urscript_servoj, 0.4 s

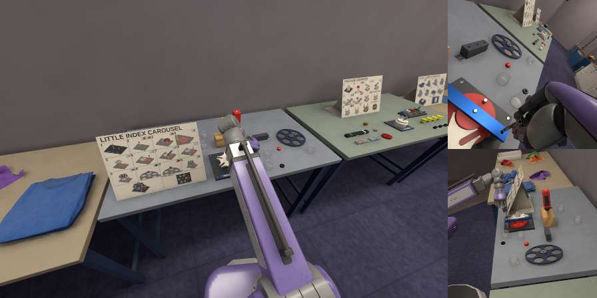R joints -13 109 37 -39 -106 79, 564 3 127, 0 0 -100, 21 -98 0, 3, tips 16 41 121, 24 61 122, 7 56 123, -8 30 70, -17 31 63. Torso joints 507. Base. Camera 39 165 644, 74 -6 -67, -8 -100 0
servoj([-0.2241, 1.9069, 0.037, -0.6766, -1.8445, 1.3781])
rq_move(247)
set_thumb([0.016, 0.041, 0.121])
set_index([0.024, 0.061, 0.122])
set_middle([0.007, 0.056, 0.123])
set_ring([-0.008, 0.030, 0.070])
set_little([-0.017, 0.031, 0.063])
set_torso([0.507])
set_base([0.000, 0.000, 0.0000])

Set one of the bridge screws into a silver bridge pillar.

servoj([-0.2211, 1.9005, 0.035, -0.6664, -1.8407, 1.3816])
rq_move(255)
set_thumb([0.016, 0.043, 0.120])
set_middle([0.006, 0.053, 0.122])
set_ring([-0.008, 0.030, 0.069])
set_base([0.000, 0.000, 0.0001])
